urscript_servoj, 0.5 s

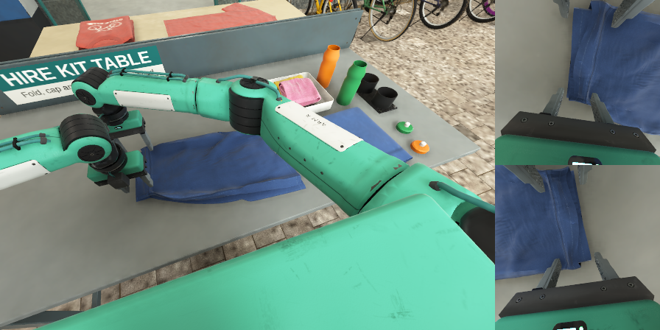R joints 80 -12 -84 52 81 -93 -115, 622 173 45, -8 -2 -100, 2 100 -2, 67. L joints 83 47 -93 122 78 -83 73, 487 176 45, 8 -3 -100, -4 -100 2, 54. Torso joints 561. Base. Camera 125 -21 541, 55 -18 -82, -32 -95 0
servoj([1.4033, -0.2120, -1.4722, 0.9067, 1.4182, -1.6253, -2.0038]) # right
rq_move(101) # right
servoj([1.4563, 0.8283, -1.6304, 2.1326, 1.3555, -1.4449, 1.2803]) # left
rq_move(131) # left
set_torso([0.561])
set_base([0.000, 0.000, 0.0000])

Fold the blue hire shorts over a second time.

servoj([1.3951, -0.2539, -1.4997, 0.8501, 1.4037, -1.6479, -2.0141]) # right
rq_move(91) # right
servoj([1.4156, 0.8543, -1.6216, 2.1232, 1.3416, -1.3710, 1.2554]) # left
